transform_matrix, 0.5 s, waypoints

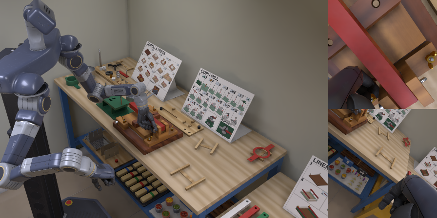R 386 -375 207, 1 0 -100, 71 70 1, 11, tips 15 29 124, 15 66 126, 6 43 74, -10 40 66, -22 39 59. L 517 145 109, 61 -61 -50, 35 -35 87, 3, tips 15 -35 124, 15 -61 125, 7 -45 63, -10 -43 55, -22 -42 50. Base. Camera 708 -1273 1172, -8 83 -54, 99 11 1
right matrix: -0.700 0.714 0.007 0.386 0.714 0.700 0.004 -0.375 -0.002 0.007 -1.000 0.207; gripper: 0.011; thumb: 0.015 0.029 0.124; index: 0.015 0.066 0.126; middle: 0.006 0.043 0.074; ring: -0.010 0.040 0.066; little: -0.022 0.039 0.059
left matrix: 0.707 0.351 0.614 0.517 0.707 -0.354 -0.612 0.145 0.003 0.867 -0.498 0.109; gripper: 0.003; thumb: 0.015 -0.035 0.124; index: 0.015 -0.061 0.125; middle: 0.007 -0.045 0.063; ring: -0.010 -0.043 0.055; little: -0.022 -0.042 0.050
base: 0.000 0.000 0.000

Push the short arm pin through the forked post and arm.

right matrix: -0.700 0.714 0.006 0.386 0.714 0.700 0.003 -0.375 -0.003 0.006 -1.000 0.207; middle: 0.006 0.044 0.074; ring: -0.010 0.040 0.065
left matrix: 0.709 0.347 0.614 0.520 0.705 -0.357 -0.613 0.147 0.007 0.867 -0.498 0.110; gripper: 0.000; thumb: 0.015 -0.034 0.124; index: 0.015 -0.062 0.125; ring: -0.010 -0.044 0.055; little: -0.021 -0.041 0.051
